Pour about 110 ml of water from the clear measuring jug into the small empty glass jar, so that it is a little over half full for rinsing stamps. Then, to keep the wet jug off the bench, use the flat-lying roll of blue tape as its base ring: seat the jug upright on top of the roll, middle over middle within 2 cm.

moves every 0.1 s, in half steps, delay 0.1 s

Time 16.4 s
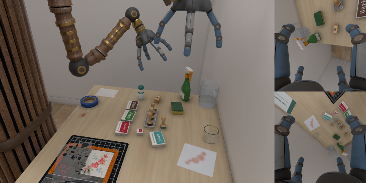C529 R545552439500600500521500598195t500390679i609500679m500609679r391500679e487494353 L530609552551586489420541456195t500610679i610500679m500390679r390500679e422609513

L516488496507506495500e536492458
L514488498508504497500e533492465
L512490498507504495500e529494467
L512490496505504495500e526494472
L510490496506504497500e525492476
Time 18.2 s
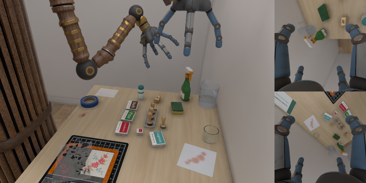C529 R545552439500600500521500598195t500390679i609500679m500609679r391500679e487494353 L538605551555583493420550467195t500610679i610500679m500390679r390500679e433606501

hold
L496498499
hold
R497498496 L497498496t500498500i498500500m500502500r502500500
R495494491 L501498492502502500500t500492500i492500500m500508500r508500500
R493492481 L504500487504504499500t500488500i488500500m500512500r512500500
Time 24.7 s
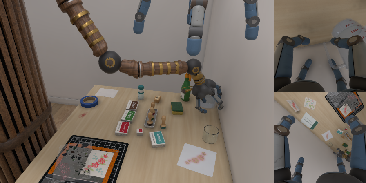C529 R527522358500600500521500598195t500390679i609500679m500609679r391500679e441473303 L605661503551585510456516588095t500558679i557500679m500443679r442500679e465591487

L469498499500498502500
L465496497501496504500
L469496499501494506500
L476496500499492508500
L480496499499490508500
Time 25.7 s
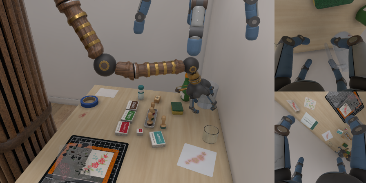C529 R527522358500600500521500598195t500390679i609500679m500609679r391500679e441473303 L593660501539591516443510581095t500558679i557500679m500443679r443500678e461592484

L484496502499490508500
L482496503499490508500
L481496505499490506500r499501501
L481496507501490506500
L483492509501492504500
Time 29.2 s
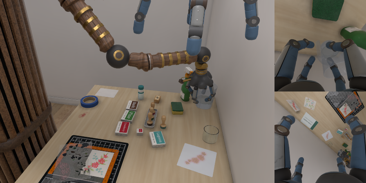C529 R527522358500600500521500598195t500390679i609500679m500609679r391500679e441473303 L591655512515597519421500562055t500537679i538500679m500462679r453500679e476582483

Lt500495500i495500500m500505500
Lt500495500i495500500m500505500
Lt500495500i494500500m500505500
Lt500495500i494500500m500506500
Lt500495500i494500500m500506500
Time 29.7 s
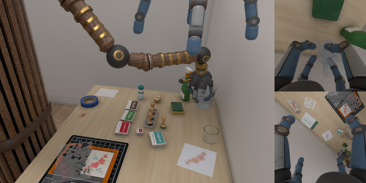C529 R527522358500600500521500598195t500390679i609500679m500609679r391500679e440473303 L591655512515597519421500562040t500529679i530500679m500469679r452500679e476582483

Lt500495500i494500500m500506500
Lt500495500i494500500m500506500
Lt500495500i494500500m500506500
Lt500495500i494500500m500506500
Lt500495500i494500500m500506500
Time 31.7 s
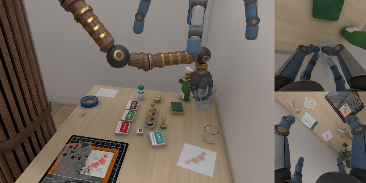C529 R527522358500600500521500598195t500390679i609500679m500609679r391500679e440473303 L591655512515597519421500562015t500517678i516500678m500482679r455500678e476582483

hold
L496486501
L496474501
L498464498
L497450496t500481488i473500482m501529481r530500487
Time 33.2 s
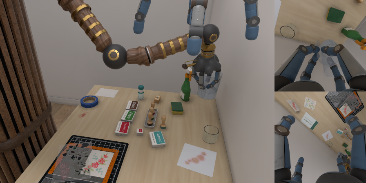C529 R527522358500600500521500598195t500390679i609500679m500609679r391500679e440473303 L586623484513597520417500555014t500516678i516500678m499483679r455500679e473576466

L480496398502490498500e492478459
L482494398500490498500r538499481e496474458
L482488398494490503500e506466461
L483482401485490506500e513460464
L484476409475492508500e515456467
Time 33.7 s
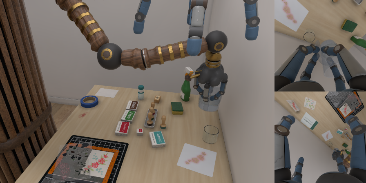C529 R527522358500600500521500598195t500390679i609500679m500609679r391500679e441473303 L581622455509598517412500547014t500516678i516500678m499482679r455500679e471569455

L485472419469492509500e518458473
L487476431467494509500e519462479
L489484441465494509500
L490496449465496509500
L489506455467496509500
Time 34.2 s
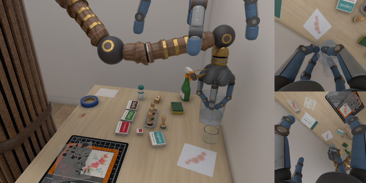C529 R527522358500600500521500598195t500390679i609500679m500609679r391500679e441472303 L578618432500599487408505540014t500516678i516500678m499482679r455500679e474562449

L490514463471496507500m503537474r538499481
L491522469473498506500
L492528473475498506500
L492530477479498505500
L493530483484500502500
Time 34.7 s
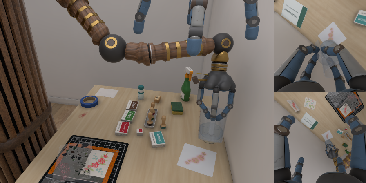C529 R527522358500600500521500598195t500390679i609500679m500609679r391500679e441473303 L576625420493592461407508535014t500516678i516500678m499482679r455500679e475561450

L494528485490500502500
L494520489494500501500
L495510495496500501500
L498502500
L498498502
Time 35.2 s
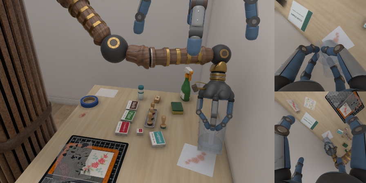C529 R527522358500600500521500598195t500390679i609500679m500609679r391500679e441473303 L575631416491588453407508535014t500516678i516500678m500482679r455500679e476562452

hold
hold
L497494509496500501500m504537473
L500494512492502501500
L500494516488502502500
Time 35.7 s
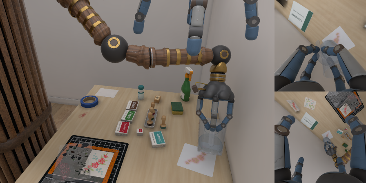C529 R527522358500600500521500598195t500390679i609500679m500609679r391500679e441473303 L575631416490587452407509535014t500516678i516500678m500482679r455500679e477562453

L500494516486502502500
L501496520484502502500
L503496522483502505500
L504496524483502505500
L504496524483502507500
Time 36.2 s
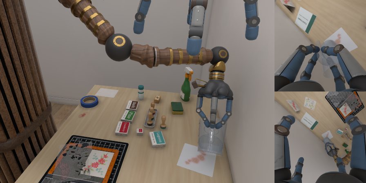C529 R527522358500600500521500598195t500390679i609500679m500609679r391500679e441473303 L576631420486578440407511535014t500516678i516500678m500482679r456500678e482562459

L503498522483502507500
L503498522484502504500
L501494518486500504500
L500492516488500504500
L500490512490500502500
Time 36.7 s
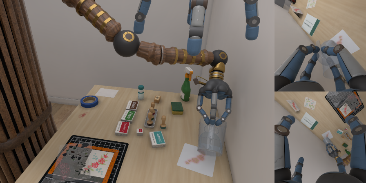C529 R527522358500600500521500598195t500390679i609500679m500609679r391500679e440473303 L577631425481568429407511535014t500516678i516500679m500482679r456500678e488560466

L500490512492500501500
L498492512494502503500
L500492512494502503500
L500490514492500503500
L500490512492500501500
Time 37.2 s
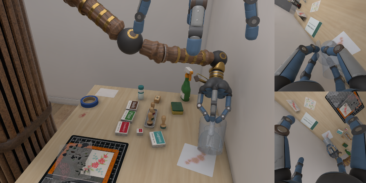C529 R527522358500600500521500598195t500390679i609500679m500609679r391500679e440473303 L578629427479562425407511535014t500516678i516500679m501482679r456499678e492559470

L500490512492500501500
L498490512492500501500
L498490510i464499474r536501483
L497492507496500503500
hold
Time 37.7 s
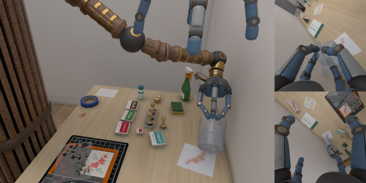C529 R527522358500600500521500598195t500390679i609500679m500609679r391500679e440473303 L579628429478558421407511534014t500516678i516500679m501482679r456499678e493559473

hold
hold
hold
L497496505
hold
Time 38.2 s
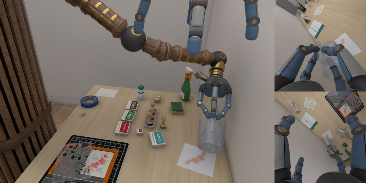C529 R527522358500600500521500598195t500390679i609500679m500609679r391500679e440473303 L579628429477557421407510534014t500516678i516500679m501482679r456500678e494558474

hold
hold
hold
hold
hold
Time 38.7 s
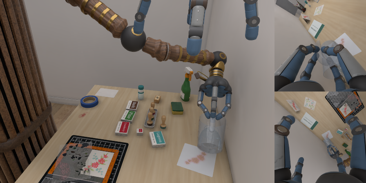C529 R527522358500600500521500598195t500390679i609500679m500609679r391500679e440473303 L579628429477557421407511534014t500516678i516500679m501482679r456500677e494558474

hold
hold
hold
Lt501477486i464499473r535499484
hold
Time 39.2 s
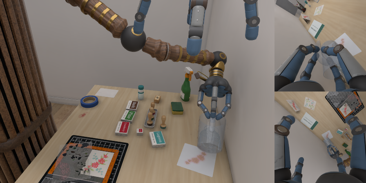C529 R527522358500600500521500598195t500390679i609500679m500609679r391500679e440473303 L579628429477557421407511534014t500516678i516500679m501482679r457501677e494558474

L496496503
hold
L497494505498500500500
L497492509496502501500
L498492510494502501500
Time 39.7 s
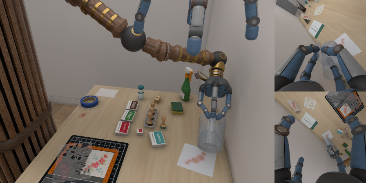C529 R527522358500600500521500598195t500390679i609500679m500609679r391500679e440473303 L579627430477556420407511534014t500516678i516500679m500482679r456500678e495558475

hold
L493502497506498497500e503492491
L488510478517498493500e482500462
L485512468527498490500e470508450
L483508466529498489500
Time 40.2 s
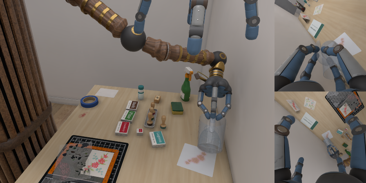C529 R527522358500600500521500598195t500390679i609500679m500609679r391500679e440473303 L579629428478560423407511534014t500516678i516500679m501482679r456500678e493558471

L487500468526498488500t501477485i463499472m503538472r534498484
L488498472529496489500t501477485
L490494475529496489500t501477485
L490494475527498490500t501477486
L490498477527498490500t501477486
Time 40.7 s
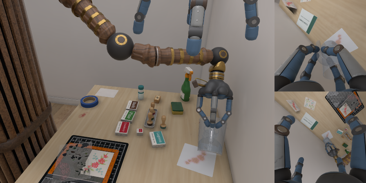C529 R527522358500600500521500598195t500390679i609500679m500609679r391500679e441473303 L576631419487580442407511535014t500516678i516500679m501482679r456500678e480562456

L490500477526498488500t501477486
L491500481523498490500t501477485r534499485
L494500489517498493500t501477485
L497498496511498494500t501478485
Lt501477485
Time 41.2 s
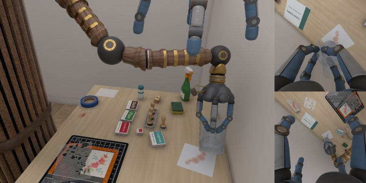C529 R527522357500600500521500598195t500390679i609500679m500609679r391500679e441473303 L575632414495592461407510535014t500516678i516500679m500482679r456500678e473563450

Lt501477485
Lt502478485
L496496503t502478485
Lt502478485
Lt502478486
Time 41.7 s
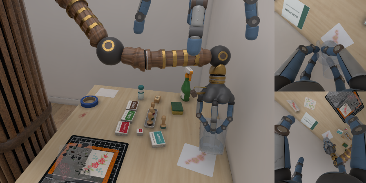C529 R527522358500600500521500598195t500390679i609500679m500609679r391500679e441473303 L575632414497593462407511535014t500516678i516500679m500482679r456500678e472564449

L494498501t502478486m503538471
Lt502478486
Lt502478486
Lt502478486
Lt502478486
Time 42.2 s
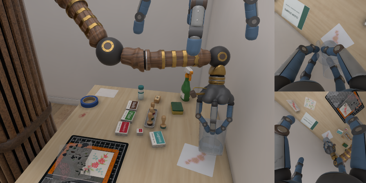C529 R527522358500600500521500598195t500390679i609500679m500609679r391500679e441473303 L574633413497593462407511535014t500516678i516500679m500482679r456500678e472564449

Lt502478486r534499485
Lt502478486
Lt502478486i463498472
Lt502478486
Lt502478486
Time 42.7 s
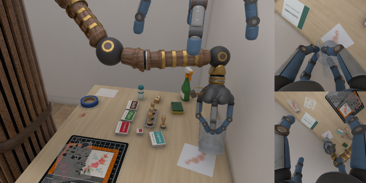C529 R527522358500600500521500598195t500390679i609500679m500609679r391500679e441473303 L574633414497593462407511535014t500516678i516500679m500482679r456500678e472564449

Lt502478486
Lt502478486
Lt502478486
Lt502478486
Lt502478486r533498485
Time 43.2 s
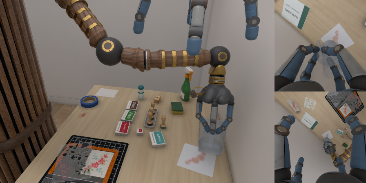C529 R527522358500600500521500598195t500390679i609500679m500609679r391500679e441473303 L574633414497593462407511535014t500516678i516500679m500482679r456500678e472564449

Lt502478486i463499472
Lt502478487m504538472
Lt502478487
Lt502478486m504539471
Lt502478486
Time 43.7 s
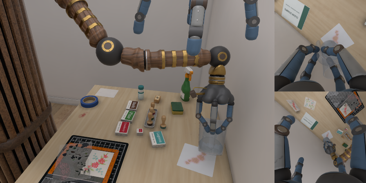C529 R527522358500600500521500598195t500390679i609500679m500609679r391500679e441473303 L574633414497593462407511535014t500516678i516500679m500482679r456500678e472564449

Lt502478486
Lt502478486
Lt502478486
Lt502478486
Lt502478486
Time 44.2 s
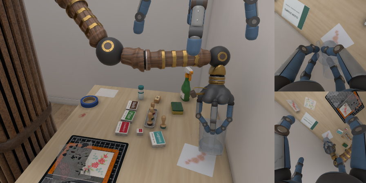C529 R527522358500600500521500598195t500390679i609500679m500609679r391500679e441473303 L574633414497593462407511535014t500516678i516500679m500482679r456500678e472564449

Lt502478486
Lt502478486
Lt502478486
Lt502478486i463498472
Lt502478486
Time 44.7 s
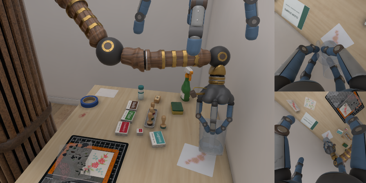C529 R527522358500600500521500598195t500390679i609500679m500609679r391500679e441473303 L574633414497593462407511535014t500516678i516500679m500482679r456500678e472564449

Lt502478486
Lt502478486
Lt502478486
Lt502478486
Lt502478486
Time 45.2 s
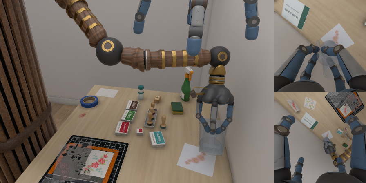C529 R527522358500600500521500598195t500390679i609500679m500609679r391500679e441473303 L574633414496593462407511535014t500516678i516500679m500482679r456500678e472564449

Lt502478486
Lt502478486
Lt502478486r532499486
Lt502478486
Lt502478486
